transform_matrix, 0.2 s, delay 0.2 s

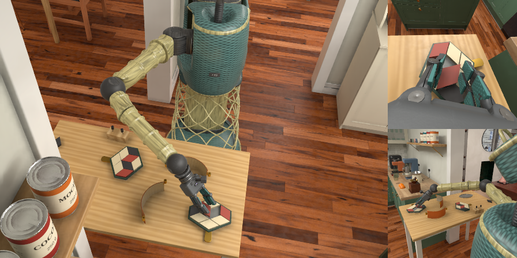R 977 -50 950, 42 58 -70, 81 -58 0, 41. Camera 1868 -182 2456, -66 4 -75, 0 100 5
matrix: 0.402 0.815 0.417 0.977 0.570 -0.580 0.582 -0.050 0.716 0.004 -0.698 0.950; gripper: 0.041

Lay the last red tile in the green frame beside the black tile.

matrix: 0.402 0.815 0.418 0.977 0.570 -0.580 0.582 -0.050 0.716 0.004 -0.698 0.947; gripper: 0.001
